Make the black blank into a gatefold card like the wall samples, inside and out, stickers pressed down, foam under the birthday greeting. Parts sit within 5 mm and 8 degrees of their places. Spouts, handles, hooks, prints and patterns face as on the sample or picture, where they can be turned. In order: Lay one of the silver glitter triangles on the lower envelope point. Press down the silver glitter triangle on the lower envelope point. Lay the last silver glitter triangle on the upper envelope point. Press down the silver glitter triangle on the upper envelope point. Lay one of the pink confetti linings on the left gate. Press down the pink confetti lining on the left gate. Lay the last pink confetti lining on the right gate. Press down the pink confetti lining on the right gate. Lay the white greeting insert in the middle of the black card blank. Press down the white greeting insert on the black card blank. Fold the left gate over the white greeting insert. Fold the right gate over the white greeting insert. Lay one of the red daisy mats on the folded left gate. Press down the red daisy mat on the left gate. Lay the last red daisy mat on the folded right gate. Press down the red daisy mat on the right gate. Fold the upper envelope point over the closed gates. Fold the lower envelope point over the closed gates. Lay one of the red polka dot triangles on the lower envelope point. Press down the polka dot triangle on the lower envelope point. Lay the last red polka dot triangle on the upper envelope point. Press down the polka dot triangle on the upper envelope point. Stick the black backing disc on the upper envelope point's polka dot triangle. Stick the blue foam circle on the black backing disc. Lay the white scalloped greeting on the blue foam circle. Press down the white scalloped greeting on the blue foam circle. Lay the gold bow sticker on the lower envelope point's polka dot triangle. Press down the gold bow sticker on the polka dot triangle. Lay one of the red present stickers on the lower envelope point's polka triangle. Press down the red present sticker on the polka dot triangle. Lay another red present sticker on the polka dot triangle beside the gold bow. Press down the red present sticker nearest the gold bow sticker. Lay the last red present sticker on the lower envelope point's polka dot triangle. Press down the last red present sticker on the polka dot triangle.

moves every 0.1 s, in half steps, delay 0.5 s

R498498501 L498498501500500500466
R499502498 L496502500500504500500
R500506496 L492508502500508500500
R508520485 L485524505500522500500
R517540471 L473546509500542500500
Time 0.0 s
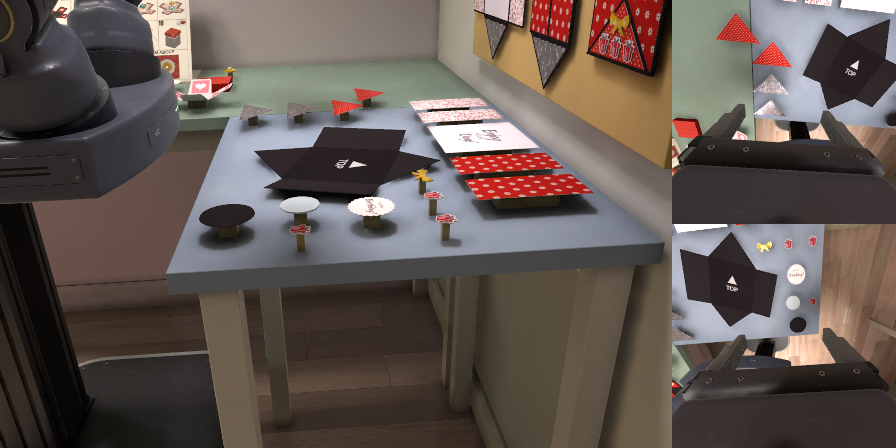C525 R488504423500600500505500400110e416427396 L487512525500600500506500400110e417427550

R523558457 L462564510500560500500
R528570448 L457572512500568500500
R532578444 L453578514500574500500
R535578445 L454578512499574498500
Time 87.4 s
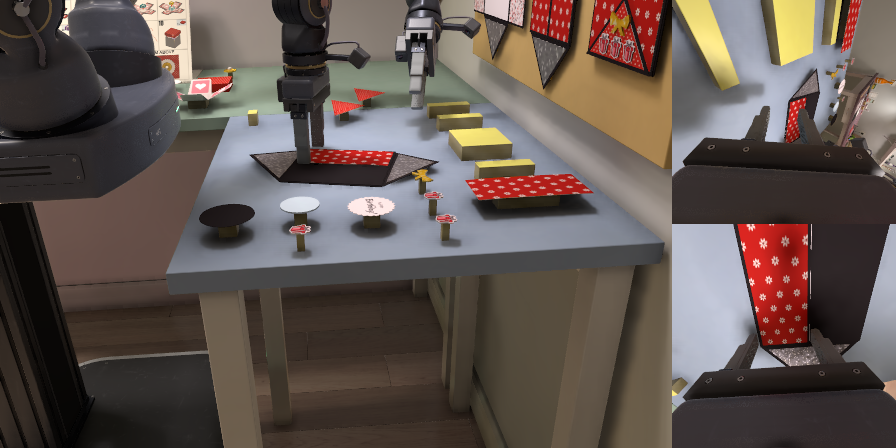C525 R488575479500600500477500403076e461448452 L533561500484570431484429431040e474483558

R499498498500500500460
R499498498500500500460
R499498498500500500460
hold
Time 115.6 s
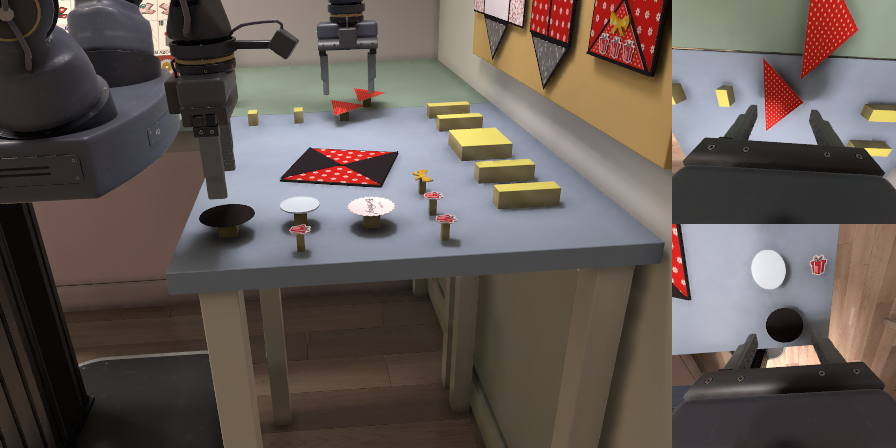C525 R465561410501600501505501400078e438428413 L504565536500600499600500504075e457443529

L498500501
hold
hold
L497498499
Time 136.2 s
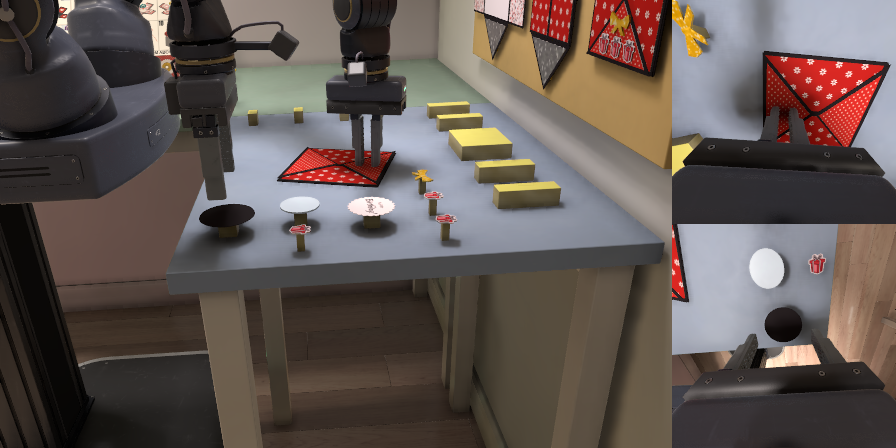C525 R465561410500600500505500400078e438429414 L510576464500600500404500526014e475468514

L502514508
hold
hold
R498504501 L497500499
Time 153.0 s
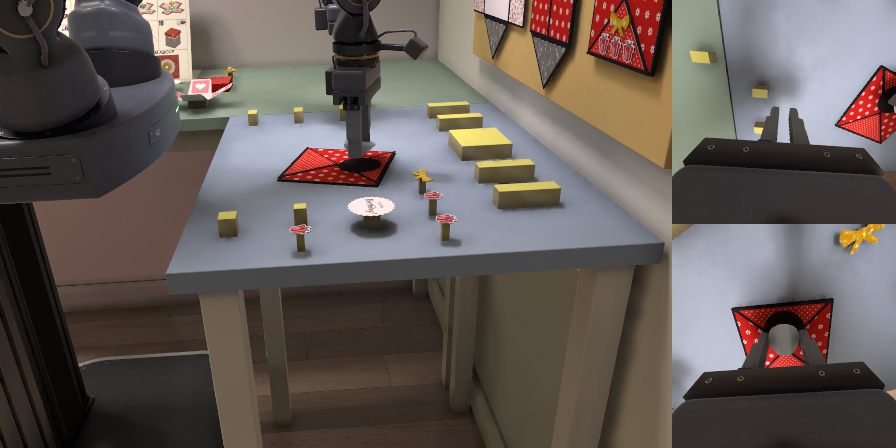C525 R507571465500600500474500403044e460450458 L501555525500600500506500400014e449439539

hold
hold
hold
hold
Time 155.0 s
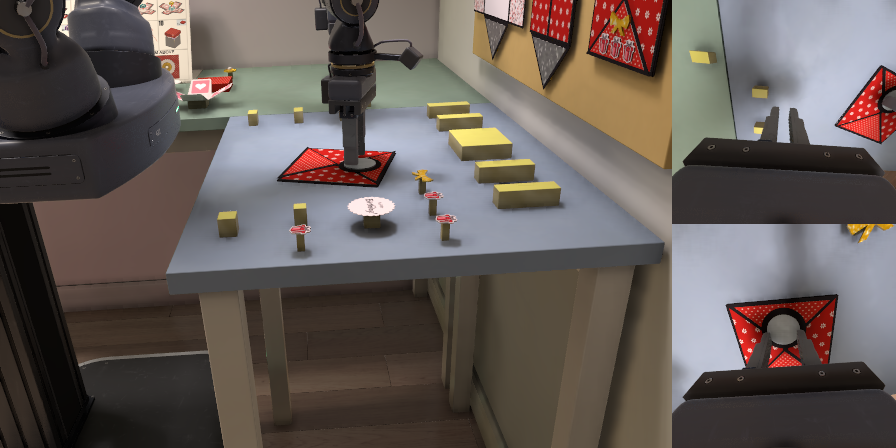C525 R505574465500600501475500403029e460451458 L501555524500600500506500400014e449439539

R497514499
R497514499
hold
R499502498
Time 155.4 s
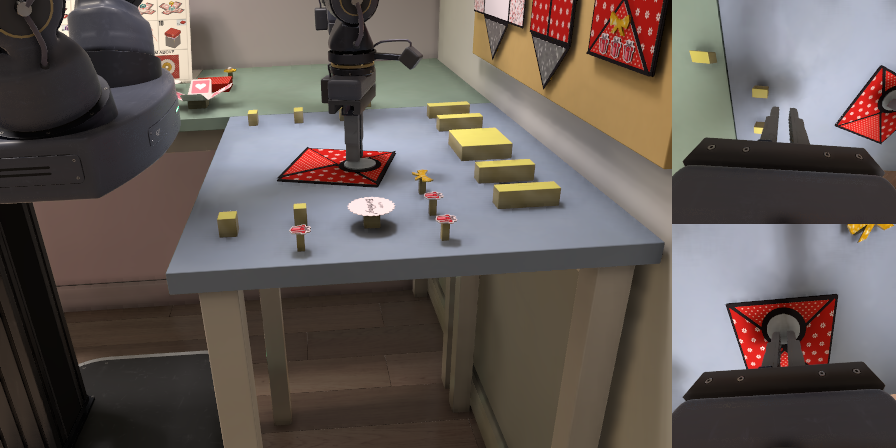C525 R505574465500600501474501403009e460451458 L501555525500600500506500400014e449439539

R499492498
R507488496
R520492495
R521502494
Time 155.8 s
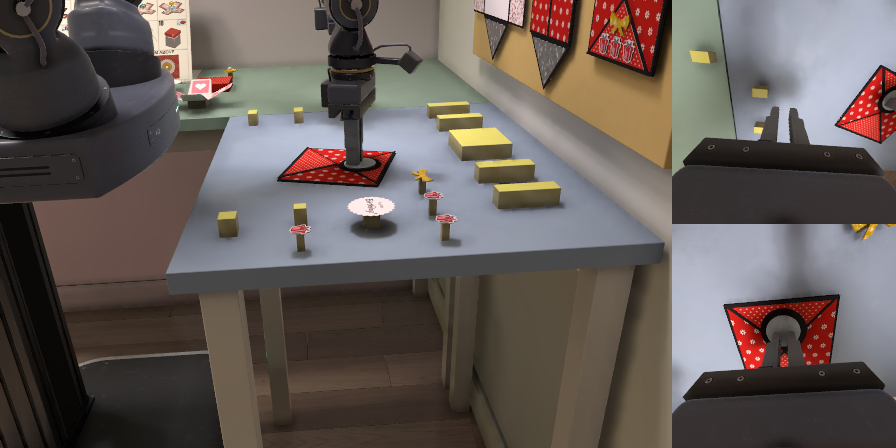C525 R505575465500600501474501403009e461452458 L501555524500600500506500400014e449439539

R512512496e509516509
R502512499e505512511
R497506499e504506504
Re504506500
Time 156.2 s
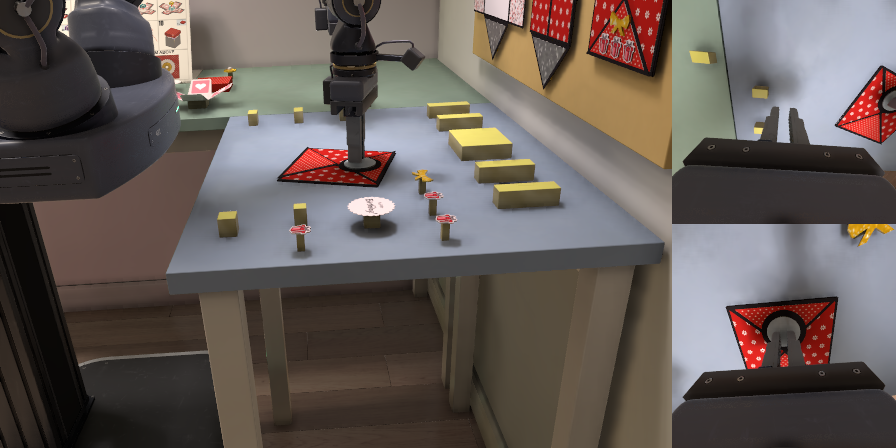C525 R506574465500600501474500403009e461451458 L501555525500600500506500400014e450439539

hold
hold
R497502499
R497492499
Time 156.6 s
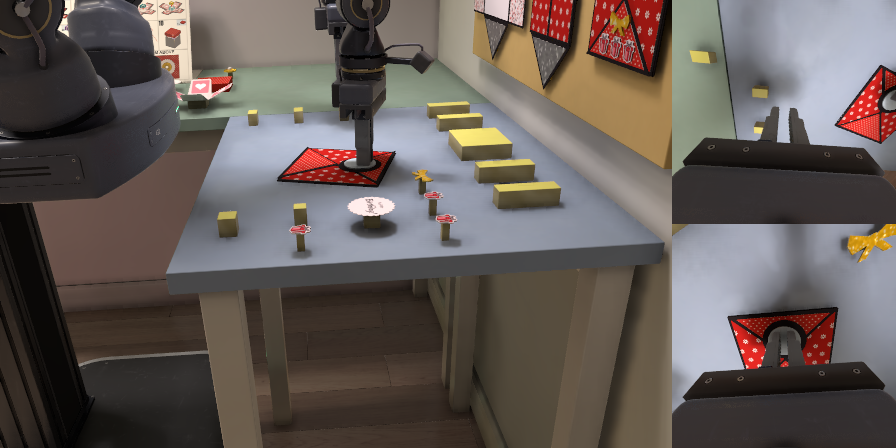C525 R509575464500600500474500403009e463453458 L501554524500600500506500400014e449439539

R498466496
R498442487500498500540
R497438459500494500540
R498448429500488500540
R500470406500484500540
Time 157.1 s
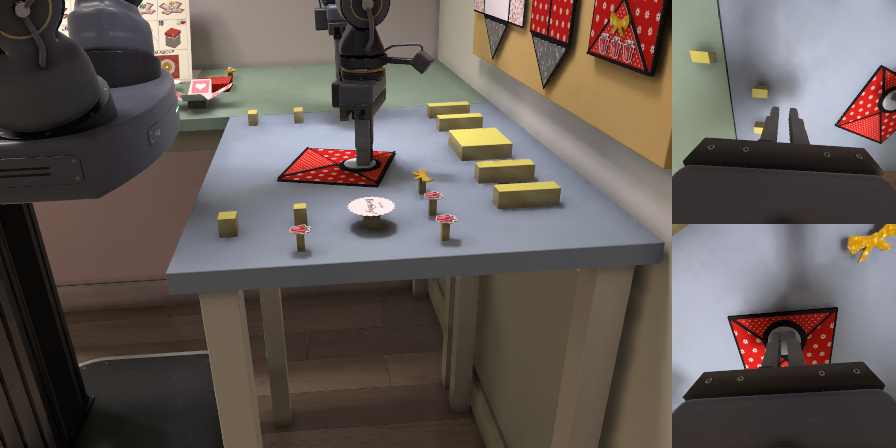C525 R509575464500600500474500403009e462453458 L501555525500600500506500400014e449439539

R498490398500482500540
R500498397500482500533
R499500395499482498500
R498500398499482498500
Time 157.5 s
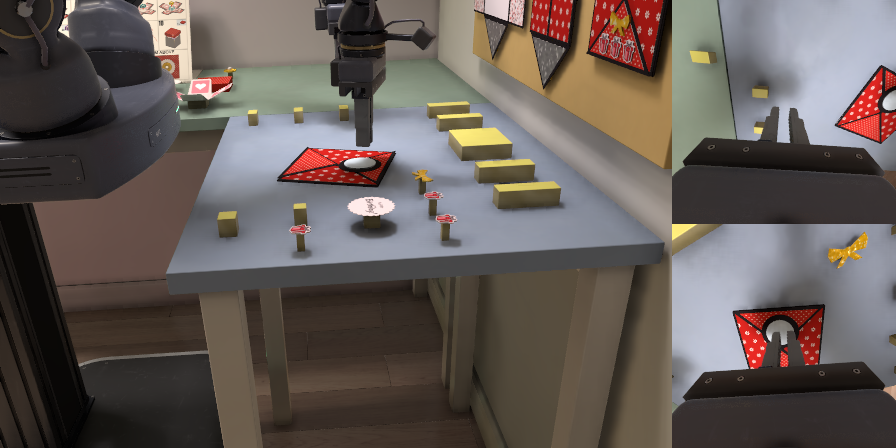C525 R509565460500600500476500403009e458447454 L501555525500600500506500400014e449439539

R500502402500482500500
R499514413498484501500
R498528434498488501500
R500536464
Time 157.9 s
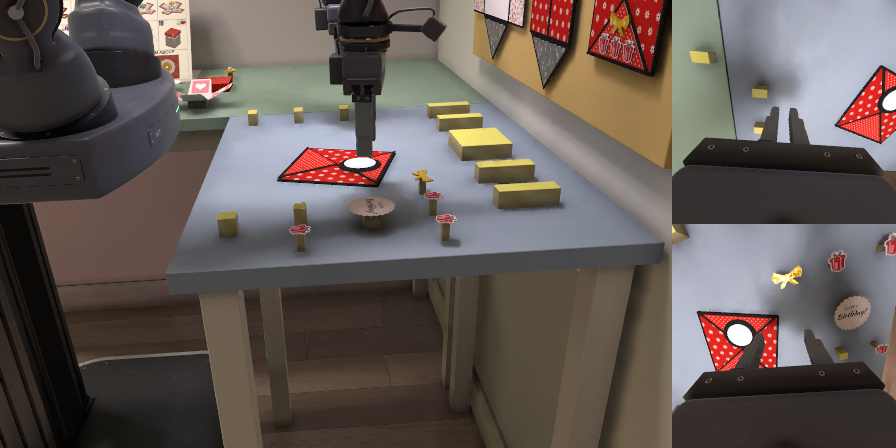C525 R509562439500600501489501401065e459442438 L501555524500600500506500400014e449439539

R500540487
R498530501
R498514501
R497504499
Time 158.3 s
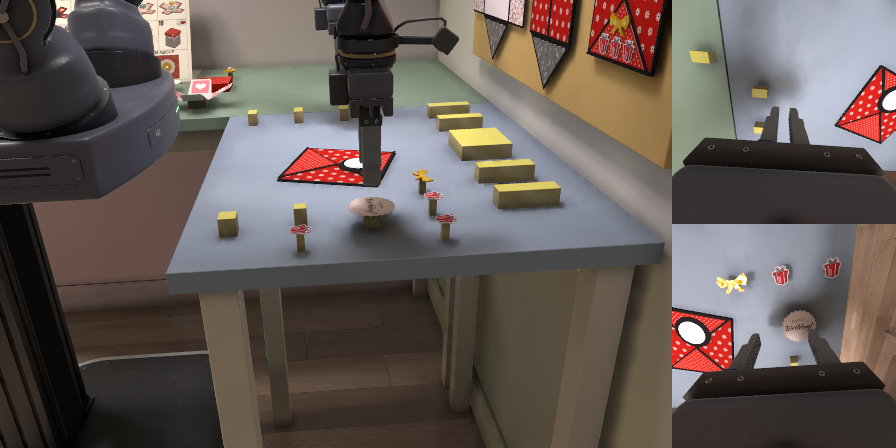C525 R508563417500600500503500400069e461442424 L501555524500600500506500400014e449439539

hold
hold
R498498501500500500483
hold
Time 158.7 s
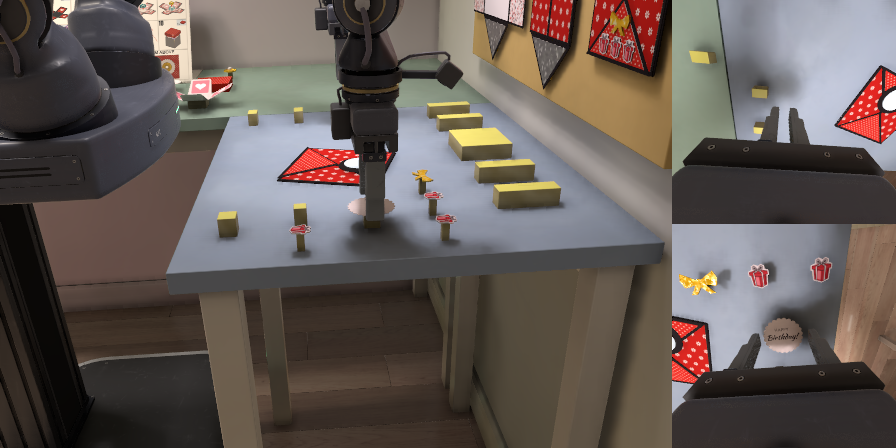C525 R509571413499600500505500400069e466447421 L501555524500600500506500400014e449439539

hold
hold
hold
hold
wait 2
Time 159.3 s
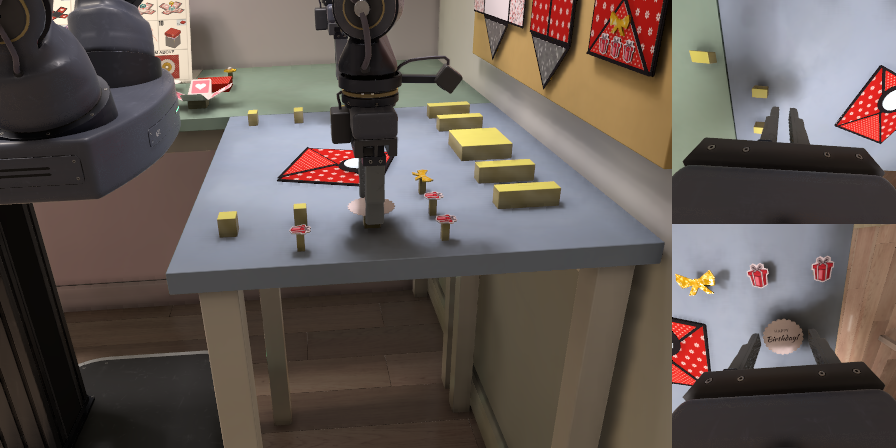C525 R509572413499600500505500400069e466447421 L501555524500600500506500400014e449439539

hold
R498496501
R498488501
R496470502
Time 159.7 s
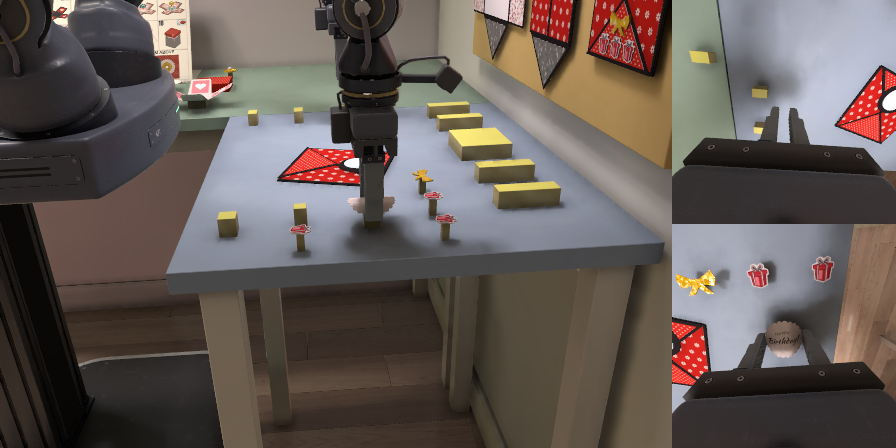C525 R509572413499600500505500400052e466447421 L501555524500600500506500400014e449439539

R496454509
R497458544499508498500e477476534
R495476580500514500500e485486559
R494490599500516500500e490496570 L498500501
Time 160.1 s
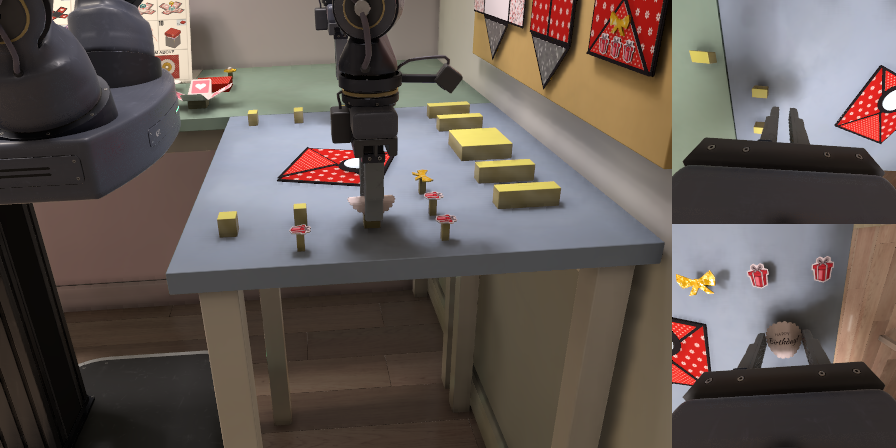C525 R509571413499600500505500400052e466447421 L501555524500600500506500400014e449439539

R493496602500518500500e490502570
R493498602500520500500e488506571
R493498606502518499500e487508572
R495498606502518499500
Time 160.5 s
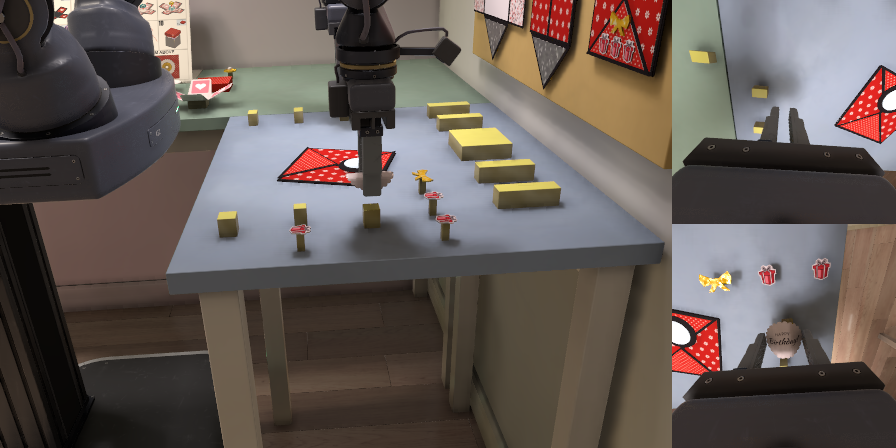C525 R508564417500600500503500400052e461442424 L501554524500600500506500400014e449439539

R493502602500518500500
R493514584500514500500
R495526558502510499500
R497524530502506499500
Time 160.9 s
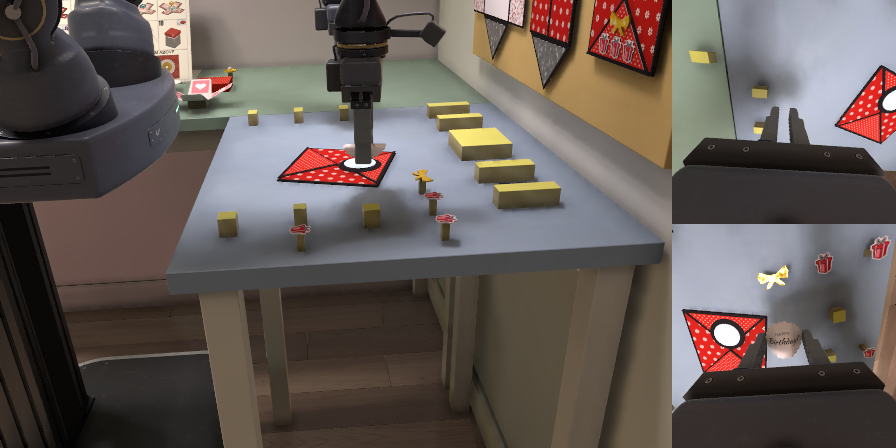C525 R508563439500600500489500401052e459442440 L501555524500600500506500400014e450439539

R497516508
hold
R499502498
hold
